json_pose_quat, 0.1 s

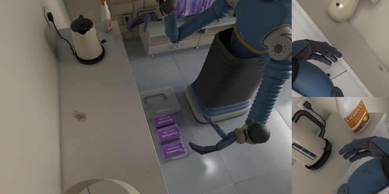R 767 -160 930, 74 62 -26, 53 -77 -36, 116, tips 15 -27 139, 23 111 142, 6 111 142, -11 112 137. L 658 524 901, 67 -73 -13, -68 -68 27, 116, tips 15 27 139, 23 -111 142, 6 -111 142, -11 -111 137. Camera 978 763 1660, -16 -51 -84, -96 26 2
{"right": {"position": [0.767, -0.160, 0.930], "rotation": [0.312, -0.783, -0.127, -0.523], "gripper": 0.116, "thumb": [0.015, -0.027, 0.139], "index": [0.023, 0.111, 0.142], "middle": [0.006, 0.111, 0.142], "ring": [-0.011, 0.112, 0.137]}, "left": {"position": [0.658, 0.524, 0.901], "rotation": [0.346, 0.724, -0.203, 0.561], "gripper": 0.116, "thumb": [0.015, 0.027, 0.139], "index": [0.023, -0.111, 0.142], "middle": [0.006, -0.111, 0.142], "ring": [-0.011, -0.111, 0.137]}}

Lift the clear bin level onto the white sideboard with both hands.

{"right": {"position": [0.756, -0.136, 0.879], "rotation": [0.322, -0.806, -0.114, -0.484]}, "left": {"position": [0.649, 0.518, 0.853], "rotation": [0.350, 0.745, -0.188, 0.536]}}
